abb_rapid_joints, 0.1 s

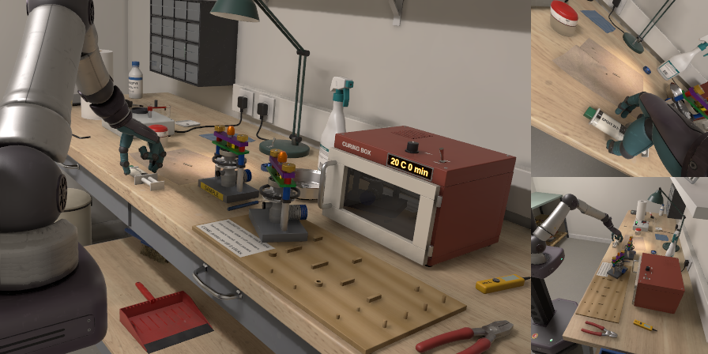R joints -60 53 0 66 -43 49 86, 466 527 30, 0 0 -100, 100 0 0, 51, tips 15 14 125, 23 80 126, 6 80 126, -10 40 66, -21 39 59. Torso joints 666. Base. Camera -97 -702 456, 58 75 -31, 80 -59 7
MoveAbsJ [-60.0,53.4,0.2,65.8,-43.5,49.2,86.1], vmax, fine, tool0;
g_MoveTo 51.3;
Set_thumb [14.8,13.6,124.5];
Set_index [23.4,79.7,125.9];
Set_middle [6.2,80.0,125.6];
Set_ring [-9.8,39.8,66.1];
Set_little [-21.0,39.0,59.3];
Set_torso [665.8];
Set_base [0.0,0.0,0.0];

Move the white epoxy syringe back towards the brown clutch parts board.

MoveAbsJ [-60.3,54.6,-0.4,66.1,-43.9,47.9,87.2], vmax, fine, tool0;
g_MoveTo 51.2;
Set_thumb [14.9,13.4,124.5];
Set_index [23.4,79.8,125.9];
Set_middle [6.2,80.1,125.5];
Set_ring [-9.9,39.8,66.2];
Set_little [-21.5,39.1,58.4];
